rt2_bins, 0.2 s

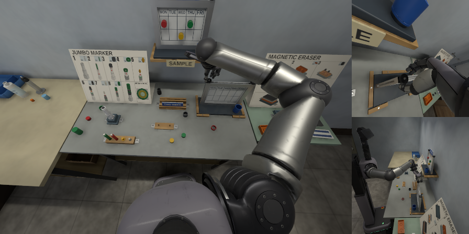R 535 -270 1018, 0 1 -100, 48 -88 -1, 33, tips 13 17 105, 20 62 105, 6 63 105, -9 34 55. Base. Head -12 59. Camera 117 -16 1412, 50 -10 -86, -20 -98 0

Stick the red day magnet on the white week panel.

0 127 147 134 127 128 148 135 128 125 128 127 130 128 127 131 128 128 128 128 128 128 128 128 128
